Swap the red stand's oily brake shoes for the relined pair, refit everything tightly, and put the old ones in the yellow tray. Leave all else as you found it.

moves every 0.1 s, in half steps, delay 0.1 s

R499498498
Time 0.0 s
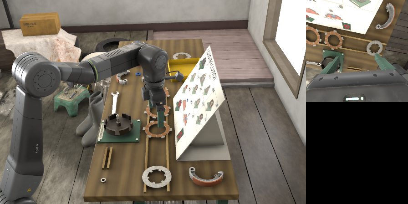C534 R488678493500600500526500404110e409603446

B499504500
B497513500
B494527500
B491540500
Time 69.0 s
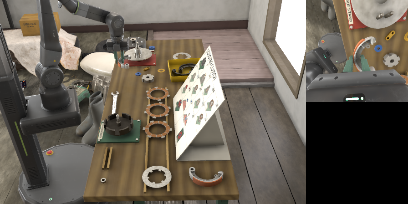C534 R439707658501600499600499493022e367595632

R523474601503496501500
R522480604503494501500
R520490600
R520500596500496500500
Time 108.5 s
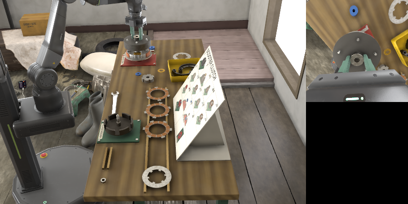C534 R461692694500600500588500452040e383607650

hold
R497490499
hold
hold
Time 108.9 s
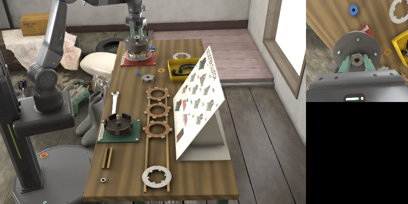C534 R461692694500600500588500452040e383607651

hold
R497492499
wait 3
R498494496
R498500496
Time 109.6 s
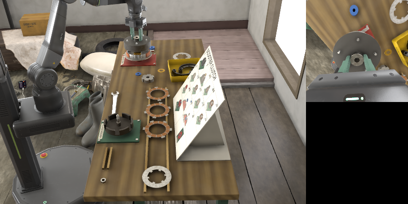C534 R461693694500600500588500452040e383607651

R498512496
R496520497
R499524498
R499524498
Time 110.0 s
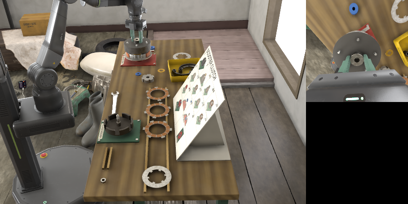C534 R461697694500600500588500452040e384608651

R499526498
R496522497
R496510497
hold
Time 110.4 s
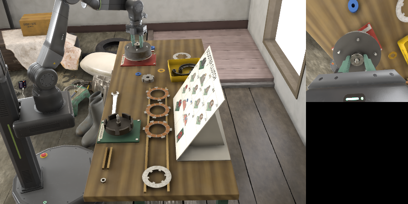C534 R461704694500600500588500452040e386609653

hold
R499498498500500500511
hold
hold
hold
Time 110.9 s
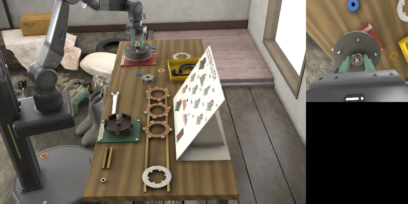C534 R461704694500600500588500452051e386609653

R498492496
R498474496
R501464502501496497500
R504464512502488499500
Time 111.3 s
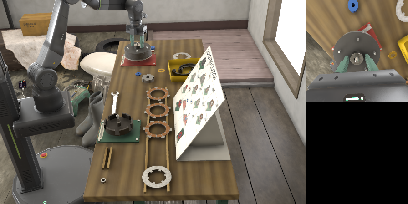C534 R461702694500600500588500452051e386609652

R516474530500472500500
R530484554498450501500
R540496574500432500500
R545508583500424500500
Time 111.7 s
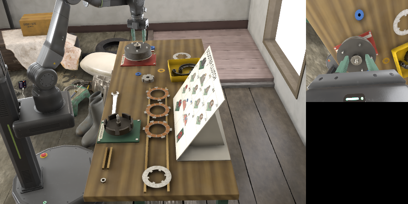C534 R466696703500600500598500478051e390614659

R545518583500422500500
R544530581500422500500
R540542574502424499500
R535556563502426499500
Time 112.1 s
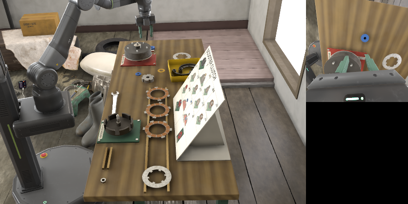C534 R475701721500600499594501535051e400629672

R526558545502438499500
R515550524502458499500
R505532509502478499500
R500512500
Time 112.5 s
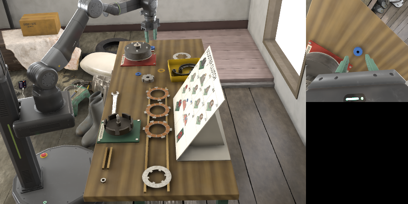C534 R480712729500600500574500567051e405637678

R499502498500498500500
hold
hold
R499510498
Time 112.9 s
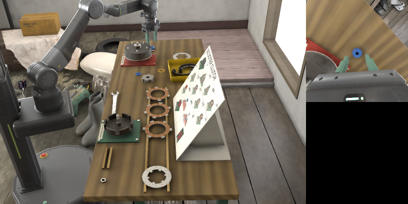C534 R480714730500600500571500570051e405638678

R497526499
R497536499
R499536498
R499534498
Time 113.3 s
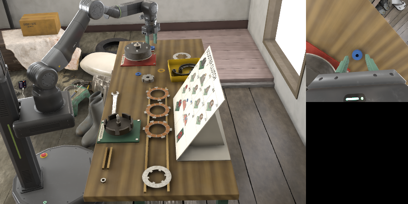C534 R480719730500600500572501570051e406639679

R499530498
R499516498
hold
hold
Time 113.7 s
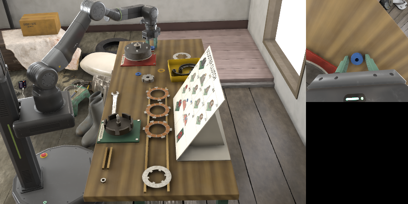C534 R480725730500600500572500570051e407641680

hold
hold
R499498498502500499460
R499498498502500499460
R499498498500500500460
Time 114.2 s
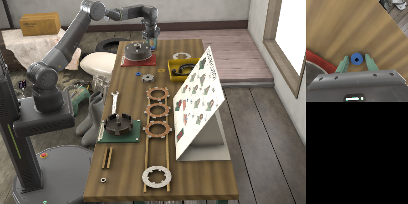C534 R481725730500600500572500570051e407641680

hold
R499498498500500500460
R498498496500500500490
R498486496500498500490
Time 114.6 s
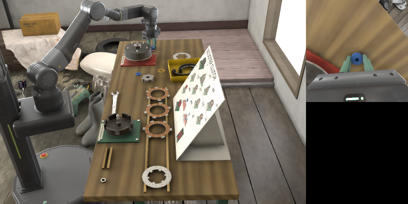C534 R481725730500600500572500570034e407641680

R498468496500496500490
R494444492502486499500
R488424481500466500500
R481412467500448500500
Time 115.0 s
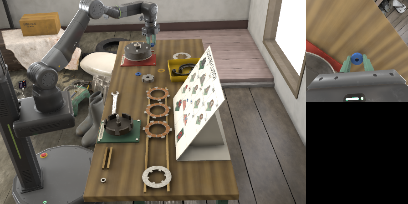C534 R479715728500600500562500578034e404636677

R474414453500436500500
R466424439500432500500
R462434430500430500500
R458446423500430500500
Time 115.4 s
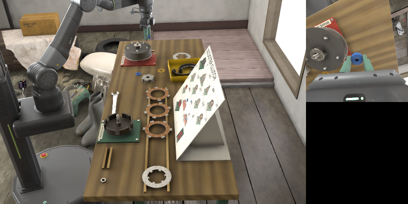C534 R474700719500600500524500597034e399626670

R454456416500430500500
R454470416498432501500
R457484421498436501500
R465498437500450500500
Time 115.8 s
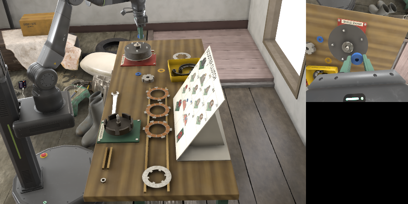C534 R464692700500600500468500595034e386610654

R477510460500470500500
R488514481500486500500
hold
R499500498
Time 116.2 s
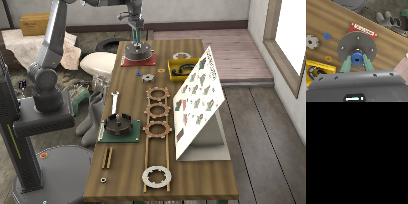C534 R461695694500600500455500589034e384607651

hold
hold
R499500498
R499502498
R499508498
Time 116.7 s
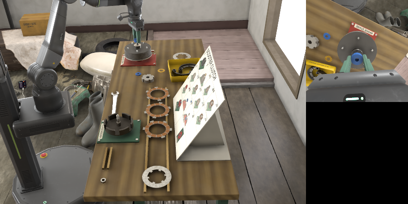C534 R461695694500600500455500589034e384607651

R499514498
R499516498
R499514498500506500500
R497508499500546500500
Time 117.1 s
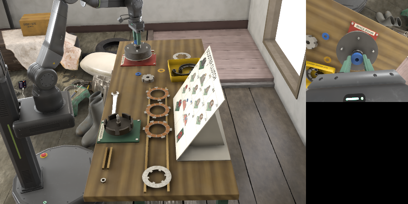C534 R461698694500600500456500590034e385608652

R499504498500588500500
R499504498500608500500
R499504498500614500500
R499504498500614500500
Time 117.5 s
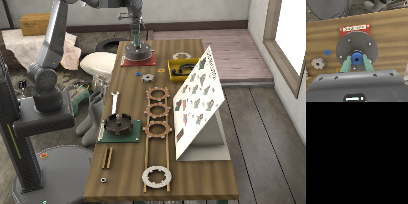C534 R461698694500600500526500596034e385608652

R499502498500614500500
R499502498500614500500
R499502498500614500500
R499502498500614500500
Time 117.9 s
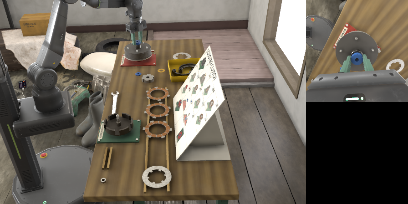C534 R461698694500600500589500546034e385608652

R499502498500614500500
R499502498500616500500
R499502498500616500500
R499502498500614500500
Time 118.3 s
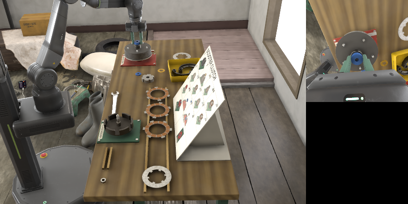C534 R461699694500600500597500474034e385608652

R499502498500614500500
R499502498500614500500
R499502498500614500500
R499502498500614500500
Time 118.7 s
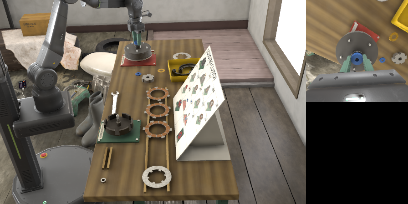C534 R461699694500600500537500407034e385608652

R499502498500614500500
R499502498500614500500
R499502498500614500500
R499502498500614500500
